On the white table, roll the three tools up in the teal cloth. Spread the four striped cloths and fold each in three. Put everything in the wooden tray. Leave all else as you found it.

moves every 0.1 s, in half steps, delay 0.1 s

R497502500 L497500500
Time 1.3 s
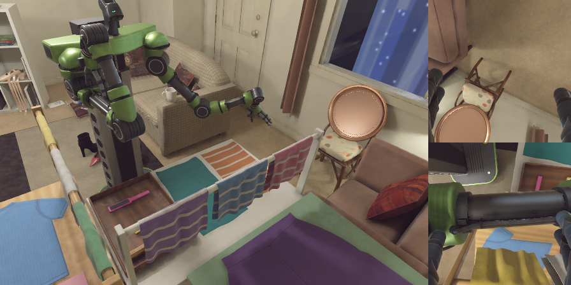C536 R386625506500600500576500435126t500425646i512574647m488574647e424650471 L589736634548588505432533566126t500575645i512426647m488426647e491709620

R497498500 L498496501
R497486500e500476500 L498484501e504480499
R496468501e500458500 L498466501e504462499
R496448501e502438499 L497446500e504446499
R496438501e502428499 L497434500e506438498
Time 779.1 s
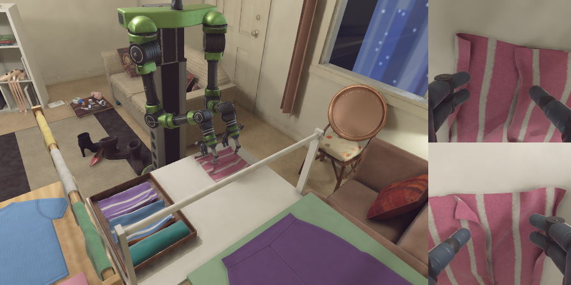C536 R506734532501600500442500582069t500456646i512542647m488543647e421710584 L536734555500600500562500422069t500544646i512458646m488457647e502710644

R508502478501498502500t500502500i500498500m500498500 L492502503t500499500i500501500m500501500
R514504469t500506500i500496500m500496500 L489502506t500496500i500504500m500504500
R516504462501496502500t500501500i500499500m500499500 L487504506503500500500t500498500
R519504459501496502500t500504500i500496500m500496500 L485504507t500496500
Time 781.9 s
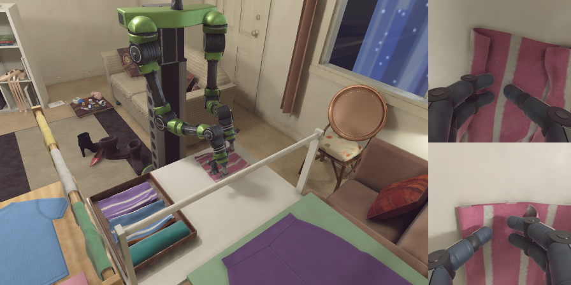C536 R519743509495600505434493575014t500485644i512516646m488516646e438705568 L530744560495600506562508422010t500513644i512485646m488488646e501711648

Rt500501500i500499500m500499500 L499514498t500505501i500498501m500496501
R494508499500500500500t500499500i500501500m500501500 L497508500t500503501i500499501m500497501
R496504501t500493501i500505501m500505501 L496504501t500504500i500496500m500495500
R494502502499500498500t500495501i500503501m500503501 L494502502499500498500t500501500i500499500m500499500
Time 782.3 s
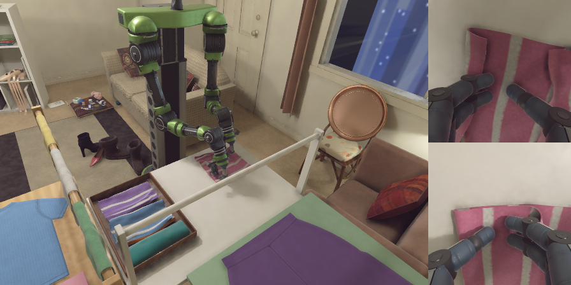C536 R518745509495600506435493575014t500485644i512515646m488516646e438705569 L530746559495600507562508422015t500517645i512484647m488485647e501711648

R494502505t500492501i500507501m500507501 L494502505t500506500i500495500m500495500
R492502506499500498500t500497500i500502500m500502500 L494502505496500498500t500504500i500499500m500499500
R492502506t500493500i500507500m500507500 L492502506t500509500i500494500m500494500
R492502506498500497500t500498500i500502500m500502500 L492502506t500505500i500499500m500499500
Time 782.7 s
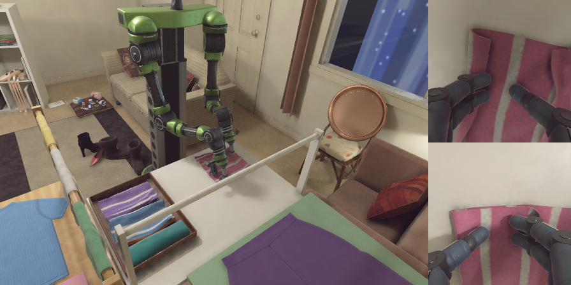C536 R518745510496600505435494575027t500477645i512521647m488521647e437705570 L530746560496600505562507422023t500521645i512481647m488481647e500711650

R489502506t500494500i500507500m500507500 L491502507499500498500t500506500i500494500m500493500
R489502506t500498500i500502500m500501500 L492502506t500499500i500498500m500498500
R489500506499500498500t500493500i500507500m500507500 L491502507499500498500t500503500i500493500m500493500
R491502507t500495500 L492502506499500498500t500503500
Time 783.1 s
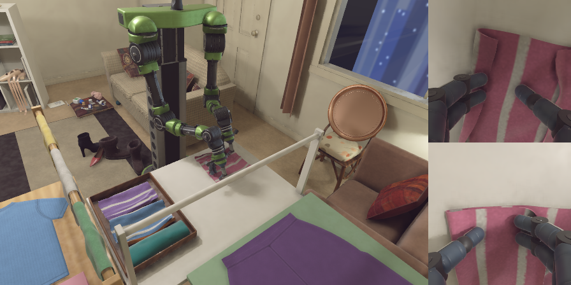C536 R517745511497600504434495575037t500472645i512526647m488526647e435706571 L529746561497600504562505422033t500526645i512476647m488476647e500711652

R492502506499498498500 L492502506
L494502502499500498500
hold
R497502500500500500500
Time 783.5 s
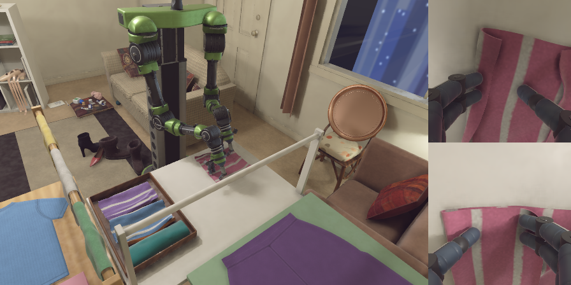C536 R516745512498600503434496575046t500468645i512531647m488531647e434707572 L528746562497600503562504422041t500530645i512472647m488471647e499711653

hold
hold
R496502501t500497500i500503500m500502500 L495502504t500502500i500498500m500498500
R492502503499500498500t500496500i500504500m500504500 L494502505499500498500t500504500i500496500m500496500
R491502505t500496500i500505500m500505500 L492502506t500504500i500496500m500496500
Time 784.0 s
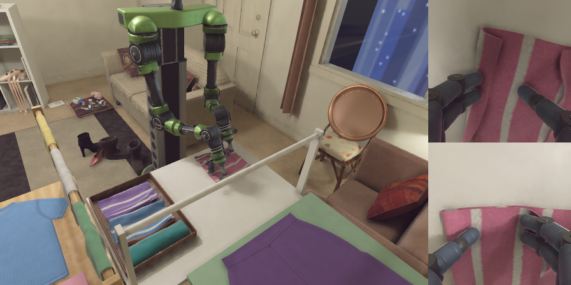C536 R516745512498600503434496575051t500466645i512533647m488533647e434707572 L528746563498600503562504422045t500531645i512470647m488470647e499711654

R491500505t500497500 L492502506t500503500i500496500m500497500
R491502505t500496500i500504500m500504500 L491502505t500504500i500496500m500496500
R491502507t500496500i500504500m500504500 L491502505t500504500i500496500m500496500
R491504507499500498500t500495500i500505500m500505500 L492502506499500498500t500504500i500496500m500495500
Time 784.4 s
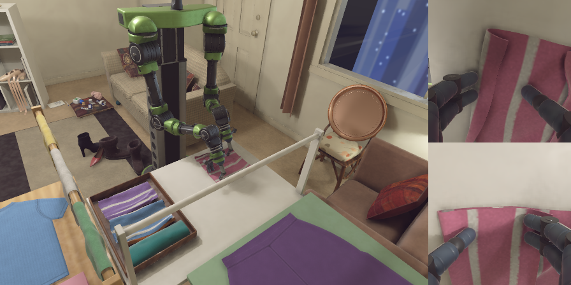C536 R515745513498600502434497575058t500462645i512537647m488537647e433707573 L527746563498600502562503422052t500535645i512466647m488466647e499711655

R491502507 L492502506t500503500i500496500
R491502507t500495500i500505500m500505500 L492502506t500504500i500496500m500496500
R492502506 L492502506t500504500i500496500m500496500
R491502505t500495500i500505500m500505500 L492504506t500505500i500495500m500495500
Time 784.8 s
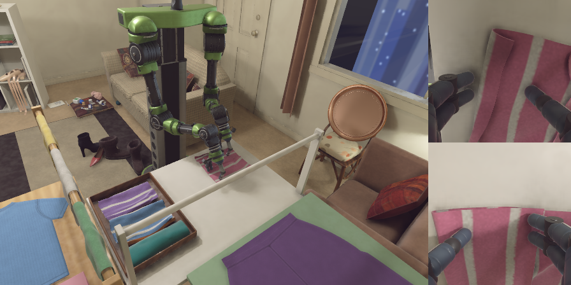C536 R514745514499600502434498575070t500456645i512543647m488543647e431708575 L526746565499600502562502422062t500540645i512461647m488461647e499711657

R491502505 L492504506
R491502505t500495500i500505500m500505500 L492502506t500504500i500496500m500496500
R492502506 L492502506t500504500i500496500m500496500
R492502506t500495500i500505500m500505500 L492502506499500498500t500505500i500495500m500495500
